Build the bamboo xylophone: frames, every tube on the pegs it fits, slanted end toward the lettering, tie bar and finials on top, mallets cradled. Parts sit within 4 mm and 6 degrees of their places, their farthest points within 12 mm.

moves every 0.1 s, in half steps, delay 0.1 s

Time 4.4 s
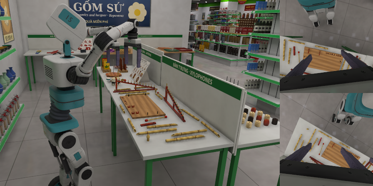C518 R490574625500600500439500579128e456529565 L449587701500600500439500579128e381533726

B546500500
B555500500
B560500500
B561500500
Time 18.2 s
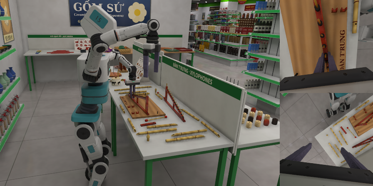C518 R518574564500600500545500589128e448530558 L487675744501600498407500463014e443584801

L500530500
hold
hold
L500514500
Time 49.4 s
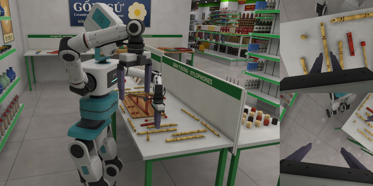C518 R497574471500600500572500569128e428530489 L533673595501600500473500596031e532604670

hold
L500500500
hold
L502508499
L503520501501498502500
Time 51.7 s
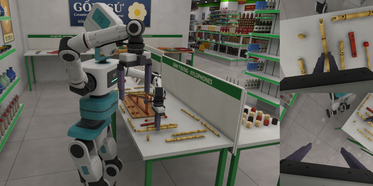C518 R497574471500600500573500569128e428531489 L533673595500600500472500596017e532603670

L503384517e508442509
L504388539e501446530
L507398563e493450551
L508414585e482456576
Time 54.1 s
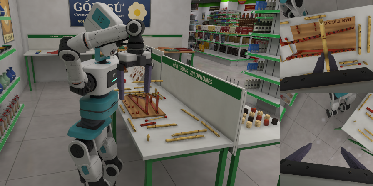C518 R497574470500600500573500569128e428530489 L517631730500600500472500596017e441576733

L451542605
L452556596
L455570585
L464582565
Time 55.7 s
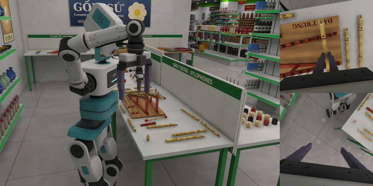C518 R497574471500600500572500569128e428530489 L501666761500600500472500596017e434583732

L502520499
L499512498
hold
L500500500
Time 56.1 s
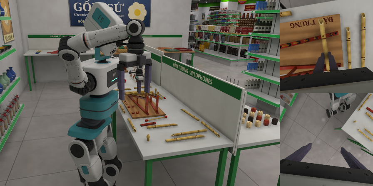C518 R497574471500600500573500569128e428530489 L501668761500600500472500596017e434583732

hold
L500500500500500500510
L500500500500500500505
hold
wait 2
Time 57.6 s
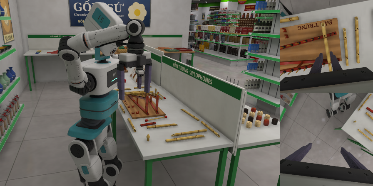C518 R497574471500600500573500569128e428530489 L503649757500600500477500597031e433578731

L534418413499542503500
L541436400498548504500
L545452390499552505500
L545464388500556504500e554482510
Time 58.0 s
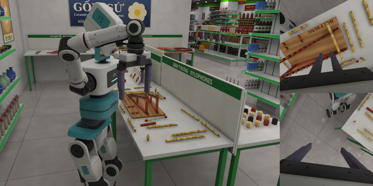C518 R497574471500600500573500569128e428530489 L511632738498600501510500600031e439576733

L546474385500556504500e564470506
L547480382500556504500e577486508
L549488381499558503500
L550494383499558503500
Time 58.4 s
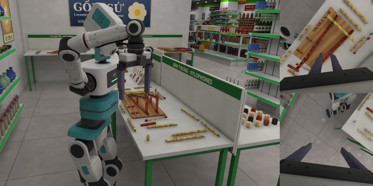C518 R497574470500600500573500569128e428531489 L520627712495600504551499586031e457574734

L550496383500556504500
L546498389502554503500
L535502414501542502500
L526502441498528501500e567528477
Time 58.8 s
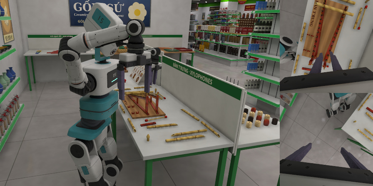C518 R497574470500600500573500569128e428530489 L531626688495600508581500558031e484585731

Re500496500 L519500454500522500500e549506481
L519502457500522500500e543498479
Re501508497 L522500450502524499500e549496476
L530504429503534501500e568496458
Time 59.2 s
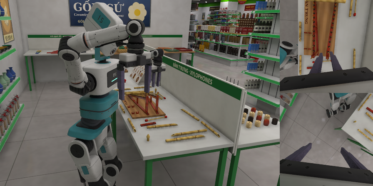C518 R497574471500600500572500569128e428530489 L535626678496600509590500543031e495586726

L542506401503548501500e591498437
Re502500499 L549510386503556501500e596486423
L551510382503558501500e584466418
L550510383502556499500e572454414
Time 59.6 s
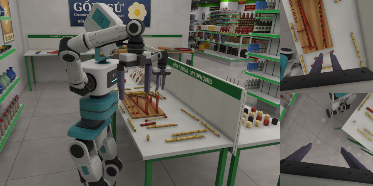C518 R497574471500600500572500569128e429531488 L544628656498599512600501507031e515582709

L550512383502556499500e561452411
L551516385502556499500e556466402
L552520384501556497500e550486399
L552526384501556497500
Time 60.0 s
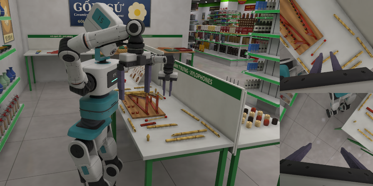C518 R497574471500600500573500569128e428531488 L555631630504599515594501465031e528574687

L552530384501556497500
L551536385500556496500
L549542386500556496500
L547552391500552496500
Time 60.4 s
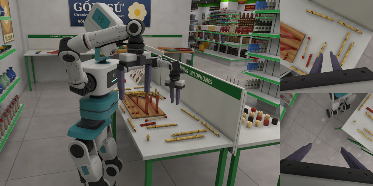C518 R497574471500600500573500569128e428531488 L566638605512598513571501430031e534577664

L547562394500550496500
L543576403500546496500
L538590415498542497500
L530598436498532497500
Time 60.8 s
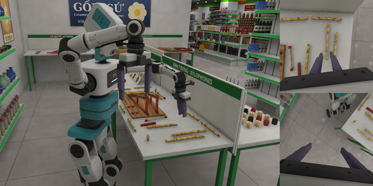C518 R497574470500600500573500569128e428531488 L575652583517598510541502409031e533586643

L519600457498520497500
L510582478499510498500
L507556491497504499500
L503530498
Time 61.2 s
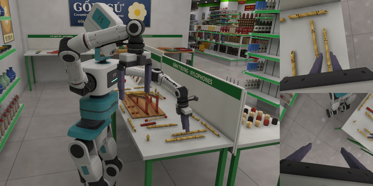C518 R497574470500600500573500569128e428531488 L578670574520598507528501404031e531595636

hold
hold
hold
L498510501
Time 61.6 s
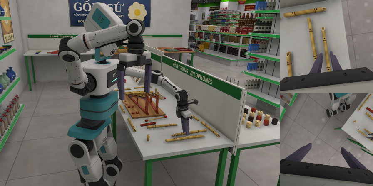C518 R497574471500600500573500569128e428531488 L579673574520598506528500404031e531596636

L498522501
L500534500
L500538500500502500500
L500532500
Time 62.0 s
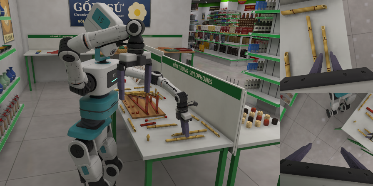C518 R497574471500600500573500569128e428531488 L578678574520598506528500404031e530599636

L500520500
L500510500
hold
hold
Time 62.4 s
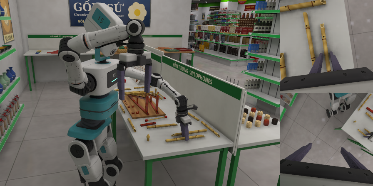C518 R497574471500600500573500569128e428531488 L578682574520598506527500404031e530601635

L500500500500500500469
hold
hold
hold
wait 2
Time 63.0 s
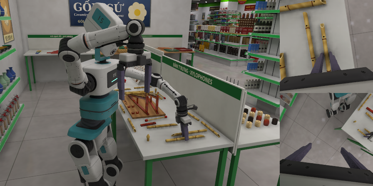C518 R497574471500600500573500569128e428531488 L578682574520598506527500404017e530601635

hold
hold
L500486500
L500468504e508474509
L503444521
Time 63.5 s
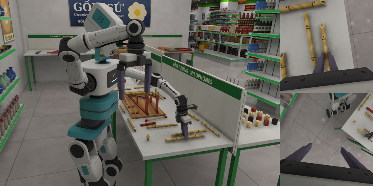C518 R497574470500600500573500569128e428531488 L578679575520598506527500404017e531599636

L506428543
L509430574
L509442599
L509456615
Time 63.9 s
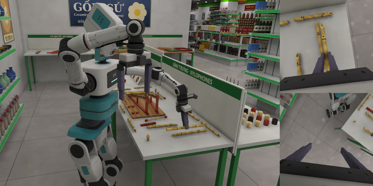C518 R497574471500600500573500569128e429531488 L580665589521598505527500404017e535591654

L505466620501498502500
L502472622501494502500e488478609
L497478622501488502500e480480604
L491480623501472502500e472486598
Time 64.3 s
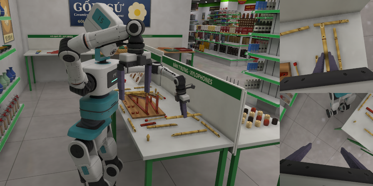C518 R497574471500600501572500569128e429531488 L581658616520598506532499405017e532587678

L488482625501456502500e469488585
L482482624503444501500
L477482623503438501500
L471480621500432500500
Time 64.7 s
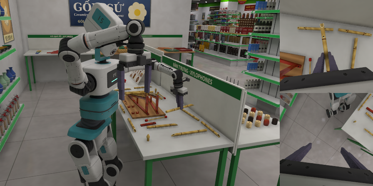C518 R497574471500600500573500569128e428531488 L577654643516598514566500425017e524585697

L468482619500430500500
L464482612501428502500
L462482606501428502500
L459482600501428502500
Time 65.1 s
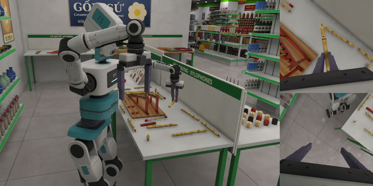C518 R497574471500600500573500569128e428531488 L570650668507598519595499470017e514585711

L455484598501430502500
L453484595501430502500
L450484592501428502500
L446484590501428502500
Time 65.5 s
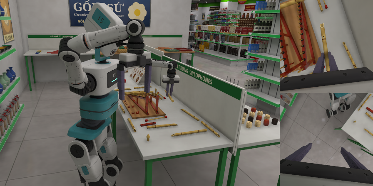C518 R497574471500600500573500569128e428531488 L559646689495598520597500524017e502585721

L445484588500430500500
L440484588500430500500
L436484589501428502500
L433484588501428502500
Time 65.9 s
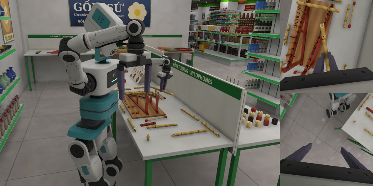C518 R497574471500600500573500569128e428531488 L546643709486598514570500571017e487586729

L429486588501430502500
Re502500499 L423488589501432502500e420512521
L418494590501432502500
L416502586500436500500e413504514
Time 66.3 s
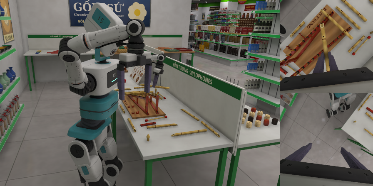C518 R497574471500600500573500569128e429531488 L530640729480598505524500597017e470588734

Re500496500 L412508584501442502500e412480508
L413520581501448502500e412460500
L417532576501454502500e425448495
L432550563502466499500e440466493
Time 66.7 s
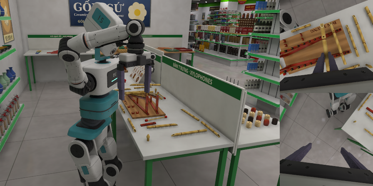C518 R497574471500600500573500569128e428531488 L511645747479598496483501599017e451581735

L450564545502478499500e462488494
L472558523500488500500e485498497
L489540509e496506500
L498520501e500502500
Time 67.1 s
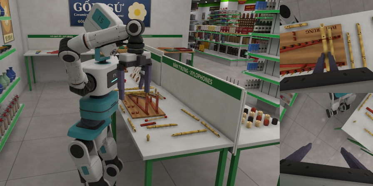C518 R497574471500600500572500569128e428531488 L503656753479598494472500596017e446580734

L502506499502500499500
hold
L500498500
L500502500
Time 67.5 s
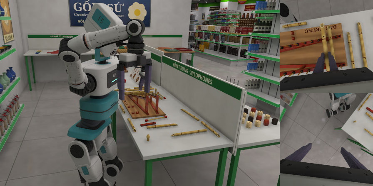C518 R497574471500600500573500569128e429531489 L503657753480598495472500596017e446579734

L500512500
L500522500
L500530500
L500532500
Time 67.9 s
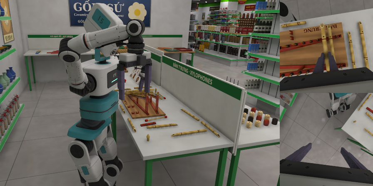C518 R497574471500600500573500569128e429531489 L503661753480598494472500596017e447580734

L502528499
L500520500
L500510500
hold
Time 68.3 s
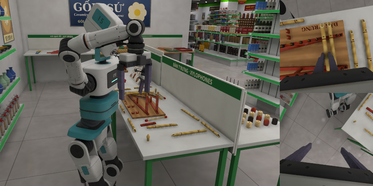C518 R497574471500600500573500569128e429531488 L503666753480598494472500596017e448580735

hold
L500500500500500500510
L500500500500500500505
hold
hold
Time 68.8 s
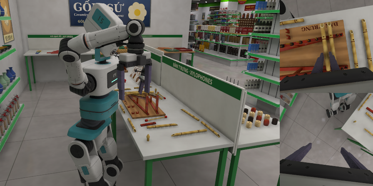C518 R497574471500600500573500569128e429531488 L504666753480598494472500596027e448580735

hold
hold
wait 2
L500474500500500500504
L502444499500500500509
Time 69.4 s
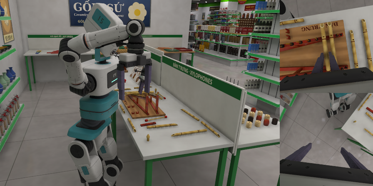C518 R497574471500600500573500569128e429531488 L503665753480598494473500596022e448580735

L504420491e487496498
L508408479
L522406459499500498500
L534410436499498498500e512466497
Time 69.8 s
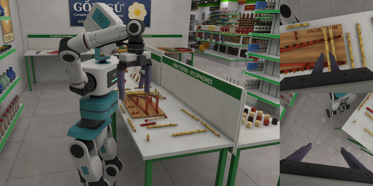C518 R497574471500600500572500569128e428531488 L505647750481598495472500596022e446578734

L544424416501498497500e525444495
L552442402e535456496
L557458395499500498500e547472498
L557470392498500497500
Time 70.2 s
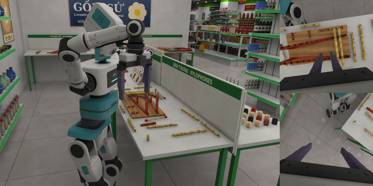C518 R497574470500600500573500569128e428531488 L515632731483598495472499596031e453569733

L557478392500500496500
L559484391500498496500
L559490391
L557494392500500496500
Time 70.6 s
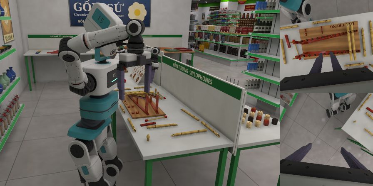C518 R497574471500600500573500569128e428531488 L528627707486599496471500596031e471576734

L550498403500500496500
L544500416
Re502500499 L545502418498498497500e582536466
L552504407500498496500e585514459
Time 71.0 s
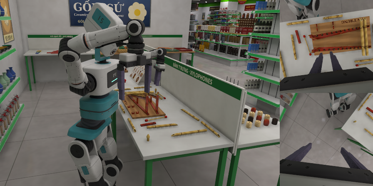C518 R497574471500600500573500569128e428531488 L538627687488599496471500596031e491588728

L559502391501500495500e595510444
L560506388501500495500e591508437
L559512391e579490437
L557514392500498496500e573472434
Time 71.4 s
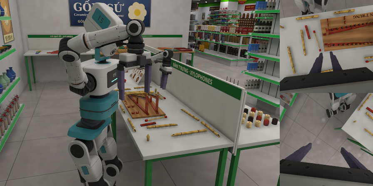C518 R497574470500600500573500569128e428531488 L551628664491600497470500595031e511589714

Re500496500 L557514392e564474428
L559518391499500494500e562488420
L560524393500500493500e558502413
L558528394e550506408
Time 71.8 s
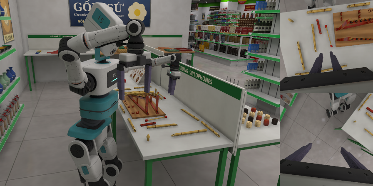C518 R497574471500600500573500569128e428531488 L563631640493600498470499595031e525585695

L557534395500500496500e542508406
L556542398499498494500e537510402
L554550399e527514400
L553560404500500496500e519516398
